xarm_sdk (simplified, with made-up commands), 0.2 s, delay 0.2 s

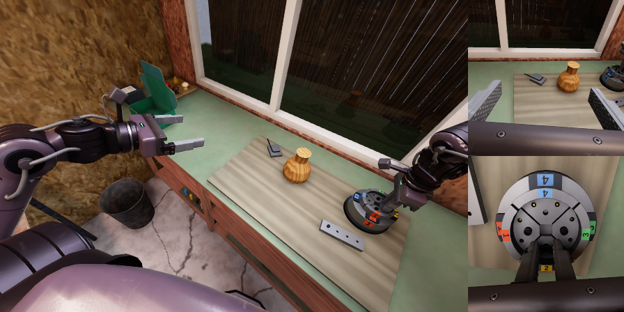R 562 -322 102, -1 1 -100, 99 -16 -1, 17. L 421 271 337, 79 -53 -31, -55 -84 4, 110. Base. Camera 129 30 632, 63 25 -74, 37 -93 0
right.set_servo_cartesian([562.1, -322.2, 101.7, -179.6, -0.2, 80.6])
right.set_gripper_position(128)
left.set_servo_cartesian([420.8, 271.0, 336.9, 173.5, -71.7, -26.9])
left.set_gripper_position(850)
base.move(0.0, 0.0, 0.0)

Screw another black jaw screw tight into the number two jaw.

right.set_servo_cartesian([562.3, -323.7, 99.3, -179.5, -0.2, 93.1])
right.set_gripper_position(0)
left.set_servo_cartesian([420.8, 271.0, 336.9, 173.8, -71.7, -27.2])
